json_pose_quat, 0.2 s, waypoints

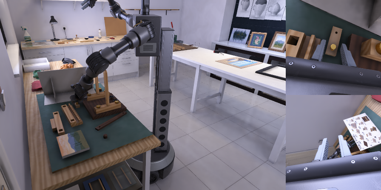R 548 -278 718, 60 62 -50, -1 -63 -78, 28. L 585 182 54, 35 -61 -71, -86 -50 0, 40. Base. Camera 218 1499 736, -10 -90 -43, -99 10 1
{"right": {"position": [0.548, -0.278, 0.718], "rotation": [0.408, -0.855, 0.141, -0.286], "gripper": 0.028}, "left": {"position": [0.585, 0.182, 0.054], "rotation": [0.192, 0.801, -0.461, 0.332], "gripper": 0.040}, "base": [0.000, 0.000, 0.000]}

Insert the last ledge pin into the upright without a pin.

{"right": {"position": [0.548, -0.279, 0.718]}, "left": {"position": [0.586, 0.182, 0.054], "rotation": [0.194, 0.801, -0.458, 0.333], "gripper": 0.000}, "base": [0.000, 0.000, -0.001]}
